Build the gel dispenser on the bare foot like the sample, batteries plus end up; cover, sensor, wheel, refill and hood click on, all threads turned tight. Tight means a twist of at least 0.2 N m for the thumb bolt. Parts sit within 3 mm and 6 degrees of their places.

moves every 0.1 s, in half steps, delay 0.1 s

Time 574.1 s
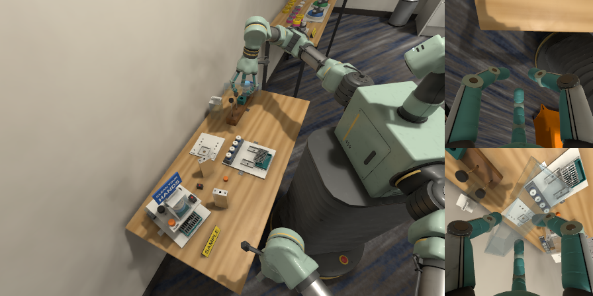C553 R510642437480598493496492400052t500462647i527516646m472517646e570616486 L525686273500600500491500600034t500525647i522488647m478487647e569624218

R455516355504410499500
R460566376504410501500
R471616413503412503500
R484646446501414504500
R492664475501418504500
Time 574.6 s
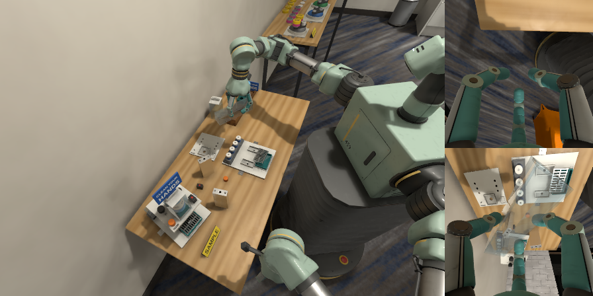C553 R502652411488598486556495417052t500462647i527515646m472517646e550617473 L525686272500600500491500600034t500525647i522488647m478487647e570624218

R499668490501426504500
R501664498501440502500
R502650499501454502500
R502622501501470502500
R502590501
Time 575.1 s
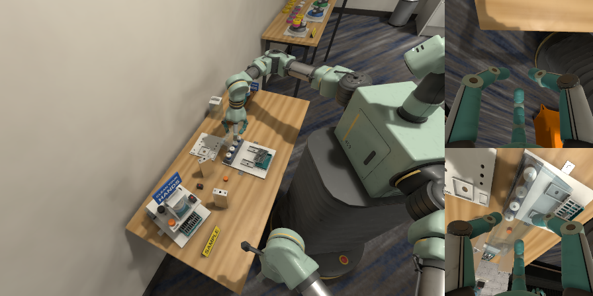C553 R501685409494598482587496450052t500462647i527515646m472517646e550632473 L525686273500600500491500600034t500525647i522488647m478487647e570624218

R502552501501492502500
hold
R502506499
hold
hold
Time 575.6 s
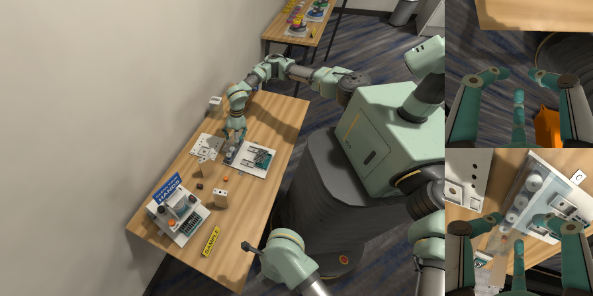C553 R501695409494598482589497455052t500462647i527515646m472517646e551638473 L525686273500600500491500600034t500525647i522488647m478487647e570624218

hold
R502498499496500495500
R502502499493500490500
R502512499492498488500
R502526499493498490500
R502538499
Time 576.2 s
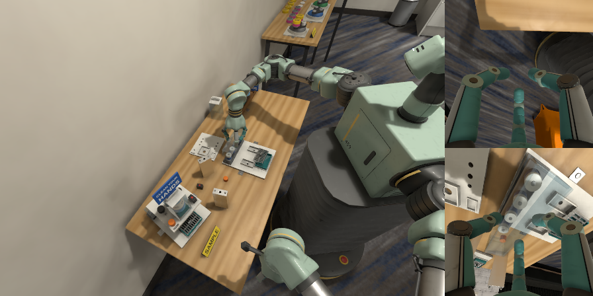C553 R501696409498598480589492456052t500462647i527515646m472517646e551639472 L525686273500600500491500600034t500525647i522488647m478487647e570624218

R502544499
R502532499
hold
R502504499
R502500499
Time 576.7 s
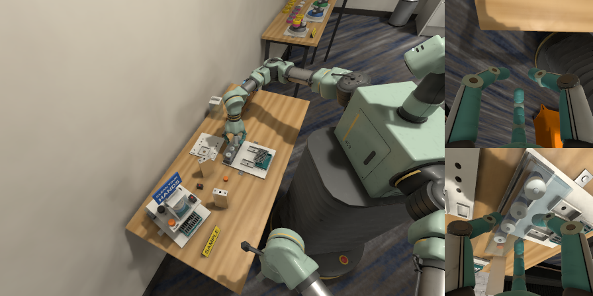C553 R501703409501597478589489457052t500462647i527515646m472517646e551642472 L525686273500600500491500600034t500525647i522488647m478487647e570624218

hold
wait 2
R502500499
R502502499t500513496i499493498
R502504499
R502508501
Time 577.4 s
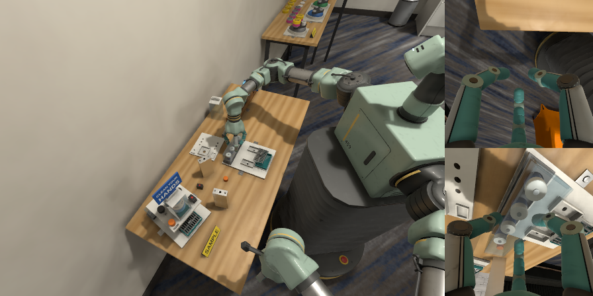C553 R501703409501597478589489456052t500462647i528515646m472517646e551643472 L525686273500600500491500600034t500525647i522488647m478487647e570624218

R502508501
R502506501
hold
hold
R502498499
